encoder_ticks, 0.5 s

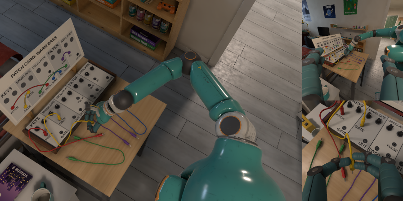R joints 61 67 -60 113 53 -57 129, 535 -199 87, 53 22 -82, 45 -89 5, 3, tips 0 -12 130, 12 7 130, -12 9 131. L joints 16 37 34 132 -62 78 -120, 326 207 350, 28 -96 -7, -96 -28 -2, 126, tips 0 75 145, 12 -74 147, -12 -74 147. Torso joints 475. Base. Camera 286 175 1071, 3 -51 -86, -93 -33 15
2745,2808,1370,3335,2648,1403,3517,3,0,-12,130,12,7,130,-12,9,131,2232,2470,2435,3551,1342,2939,678,126,0,75,145,12,-74,147,-12,-74,147,475,0,0,2048

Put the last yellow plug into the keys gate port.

2404,2531,1642,3291,1944,1631,3696,0,0,7,115,12,-6,121,-12,-7,120,2235,2472,2438,3552,1345,2938,680,126,0,75,145,12,-74,147,-12,-74,147,474,0,0,2048
